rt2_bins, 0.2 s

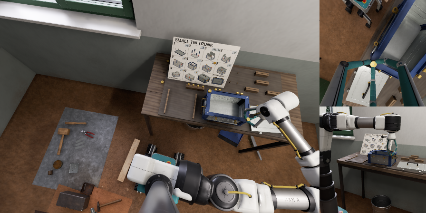R 452 -422 138, 3 1 -100, 100 9 3, 14, tips 0 -12 199, 13 8 199, -11 8 199. Base. Camera 41 6 1051, 34 11 -93, 29 -96 -1

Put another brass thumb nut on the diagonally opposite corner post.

0 128 129 127 128 128 43 255 128 128 128 128 128 128 128 128 128 128 128 128
